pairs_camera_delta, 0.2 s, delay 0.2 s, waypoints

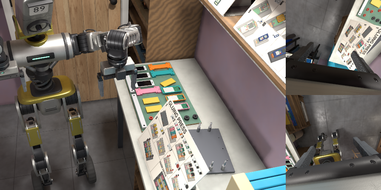R -517 -14 1174, -5 75 66, -93 21 -31, 110. L -93 -21 1126, -5 75 66, 93 -21 31, 110. Base. Camera 1211, 5 -75 -66

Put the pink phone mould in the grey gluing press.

R: position x=+2 y=+1 z=-1 rotation rx=+0.1 ry=+0.0 rz=+0.1 | L: position x=+1 y=+1 z=+0 rotation rx=+0.1 ry=+0.0 rz=+0.1 | base forward=+85 left=+10 turn_left=+12.5
